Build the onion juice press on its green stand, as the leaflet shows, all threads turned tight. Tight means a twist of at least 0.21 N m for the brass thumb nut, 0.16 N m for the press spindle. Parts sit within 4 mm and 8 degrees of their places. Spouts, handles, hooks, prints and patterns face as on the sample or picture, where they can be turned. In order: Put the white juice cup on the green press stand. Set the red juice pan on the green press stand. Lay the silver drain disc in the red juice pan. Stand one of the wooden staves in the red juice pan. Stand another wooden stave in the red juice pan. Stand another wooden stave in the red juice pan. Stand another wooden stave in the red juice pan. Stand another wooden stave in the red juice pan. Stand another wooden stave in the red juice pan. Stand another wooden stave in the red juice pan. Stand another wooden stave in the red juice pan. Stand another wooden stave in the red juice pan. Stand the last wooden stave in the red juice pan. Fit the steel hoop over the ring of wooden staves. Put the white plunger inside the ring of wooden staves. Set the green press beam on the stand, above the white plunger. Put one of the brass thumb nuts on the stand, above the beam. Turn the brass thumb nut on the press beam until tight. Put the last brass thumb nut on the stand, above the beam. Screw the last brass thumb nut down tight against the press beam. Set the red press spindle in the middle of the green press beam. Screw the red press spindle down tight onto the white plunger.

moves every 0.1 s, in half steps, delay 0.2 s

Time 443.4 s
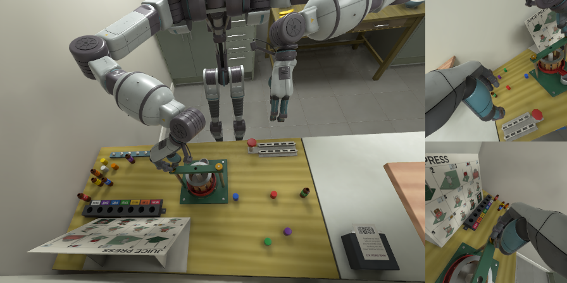C556 R436662335500600499400500502000t515549650i531562650m509576656e380585408 L537636376500600499503501600059t521482653i534402655m509402655e643577453

R504506495501508498500e510488495
R504506495501506498500e507492496
hold
hold
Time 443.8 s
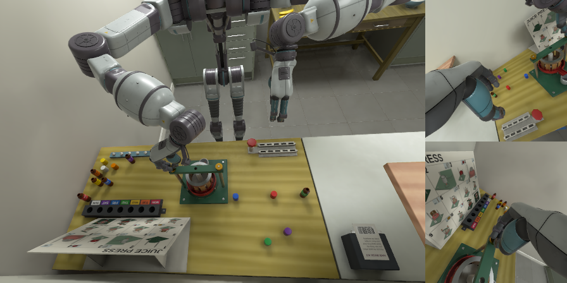C556 R436662335500600500400500507000t514549650i531562650m509576656e381583407 L537636376500600499503501600059t521482653i534402655m509402655e643577453

R501502498500500500500 L501490498498500499500
hold
hold
hold
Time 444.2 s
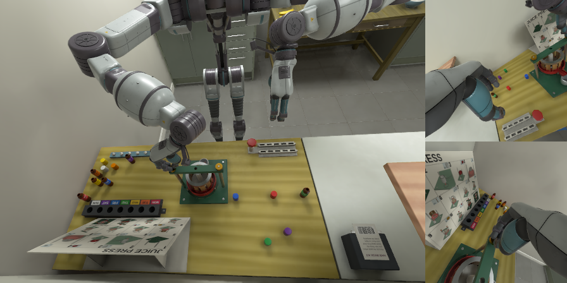C556 R436662336499600500400499506000t515549650i531562650m509576655e382583407 L538635376501600498503501600059t521482653i534402655m509402655e644577453

R501502498500500500500 L500490500
Rm499486493
hold
R499502498m499486493 L498502499500500500500
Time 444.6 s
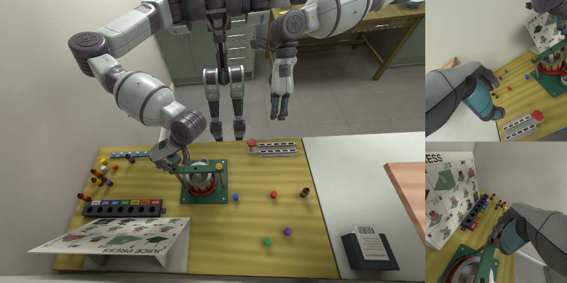C556 R436662336498600499400498506000t516549650i531562650m509575655e382583407 L538634376501600498503502600059t521482653i534402655m509402655e644576453

Rt508515495 L499502498
Rt507511497i501503501m499489495
Rt506497501i502513503m500500497
Rt506482503i502521504m500510499
Rt505479503i502520503m500514500
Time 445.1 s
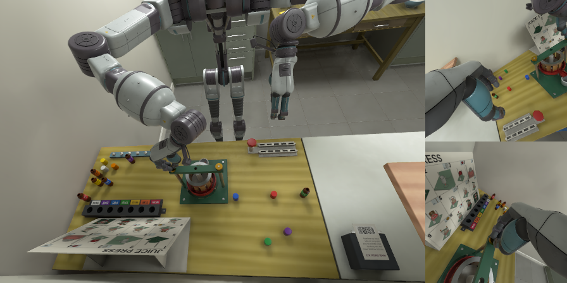C556 R435662336498600499400498506005t518547651i532569652m509575653e382583407 L537634376501600498503502600059t521482653i534402655m509402655e644576453

Rt501483502i501515502
hold
Rt500498500i500503500
hold
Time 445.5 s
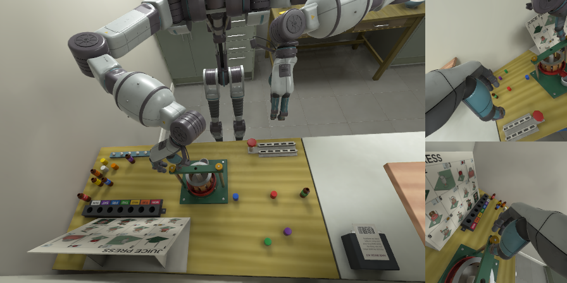C556 R435662335499600500400499506040t521528653i534588655m509589654e382583407 L537634376501600498503502600059t521482653i534402655m509402655e644576453

hold
hold
hold
hold
hold
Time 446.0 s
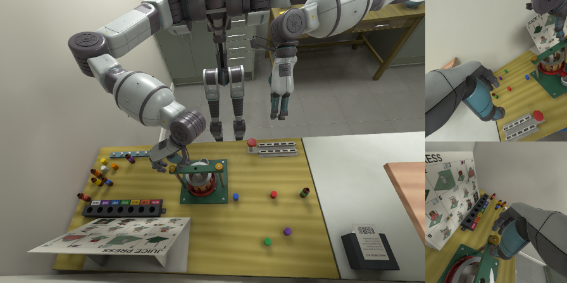C556 R435662335499600500400499506041t521527653i534589655m509589654e382583407 L537634376501600498503502600059t521482653i534402655m509402655e644576453

hold
R502496499501486498500e494480505
R503504497501464496500e486462512
R501510498501440498500
R499508502500420500500e448474534 L499500502
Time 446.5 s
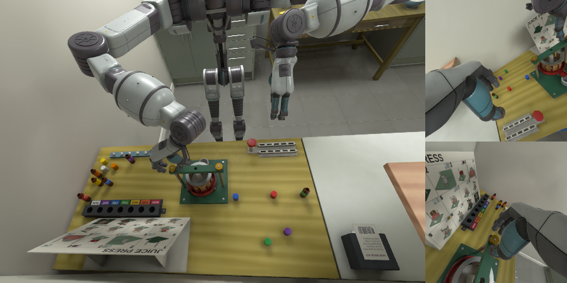C556 R436662335500600500400500499041t521527653i534589655m509589654e380579408 L537634376501600498503502600059t521482653i534402655m509402655e644576453

R499504504499410498500e428492545
R499498502499408498500
R498502501499406498500
R499502502499406498500e421500562
